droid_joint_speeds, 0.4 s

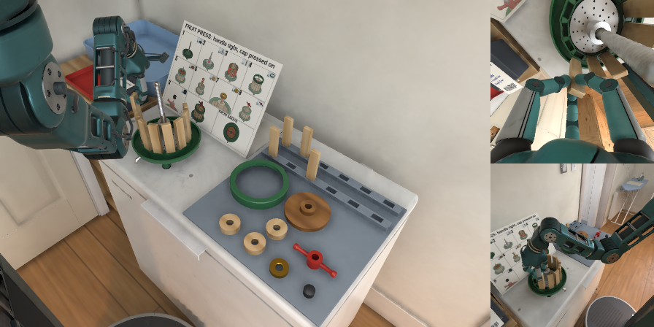R joints -58 34 92 -7 -87 -164, 356 442 173, -6 5 -100, -75 -67 1, 9, tips 0 -11 151, 12 7 152, -12 7 152. Torso joints 759. Base. Camera 88 -459 789, 42 57 -71, 81 -59 1

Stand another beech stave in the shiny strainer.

[0.02, -0.05, 0.05, 0.02, -0.01, -0.05, 1.00, 0.000, 0.000, 0.000, 0.002, 0.000, 0.000, 0.000, 0.000, 0.000, 0.000, 0.000, 0.000, 0.000]
